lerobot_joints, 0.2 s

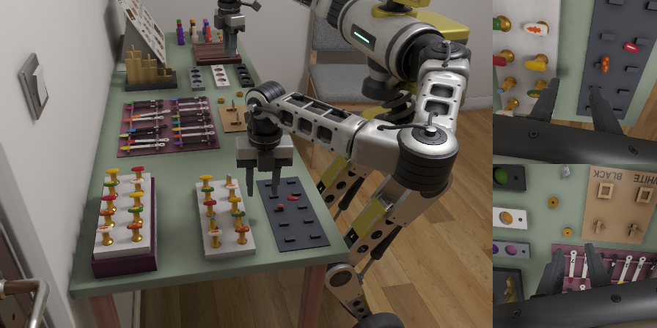R joints 105 79 -93 116 -82 100 -157, 360 -350 182, 0 0 -100, -26 97 0, 27. L joints 80 54 -82 110 84 -91 136, 418 224 86, 0 0 -100, -98 17 0, 41. Torso joints 366. Base. Camera 627 886 636, -21 -79 -57, -97 25 1
{"right_j1.pos": 105.2, "right_j2.pos": 78.7, "right_j3.pos": -92.6, "right_j4.pos": 116.4, "right_j5.pos": -81.8, "right_j6.pos": 99.6, "right_j7.pos": -156.6, "right_grip.pos": 25, "left_j1.pos": 80.0, "left_j2.pos": 53.8, "left_j3.pos": -82.5, "left_j4.pos": 110.1, "left_j5.pos": 84.1, "left_j6.pos": -91.4, "left_j7.pos": 135.7, "left_grip.pos": 37, "t1.pos": 366.2, "forward.pos": 0.0, "left.pos": 0.0, "turn_left.pos": 0.0}

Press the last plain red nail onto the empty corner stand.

{"right_j1.pos": 105.2, "right_j2.pos": 78.7, "right_j3.pos": -92.6, "right_j4.pos": 116.5, "right_j5.pos": -81.8, "right_j6.pos": 99.6, "right_j7.pos": -156.6, "right_grip.pos": 25, "left_j1.pos": 78.8, "left_j2.pos": 55.1, "left_j3.pos": -82.2, "left_j4.pos": 121.0, "left_j5.pos": 84.0, "left_j6.pos": -92.3, "left_j7.pos": 141.3, "left_grip.pos": 37, "t1.pos": 366.2, "forward.pos": -0.1, "left.pos": 0.0, "turn_left.pos": 0.0}
